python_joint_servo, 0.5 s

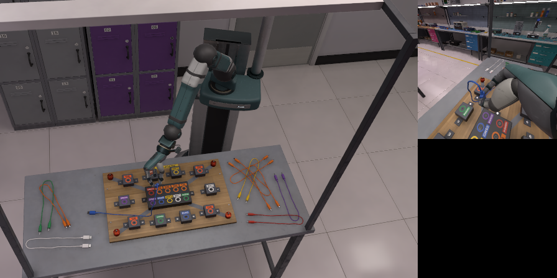R joints 27 36 109 -16 53, 645 -260 193, 57 25 -78, 39 -92 -1, 6, tips 12 31 124, 16 59 125, 6 45 65. Torso joints 744. Base. Camera 1733 -135 1846, -64 4 -77, -5 99 10
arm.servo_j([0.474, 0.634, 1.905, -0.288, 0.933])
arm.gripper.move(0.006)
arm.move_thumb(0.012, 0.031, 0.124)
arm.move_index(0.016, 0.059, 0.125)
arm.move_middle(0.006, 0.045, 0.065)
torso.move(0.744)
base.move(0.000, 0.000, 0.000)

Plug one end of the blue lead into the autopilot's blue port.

arm.servo_j([0.454, 0.772, 1.976, -0.598, 1.050])
arm.gripper.move(0.000)
arm.move_thumb(0.014, 0.037, 0.123)
arm.move_index(0.016, 0.055, 0.124)
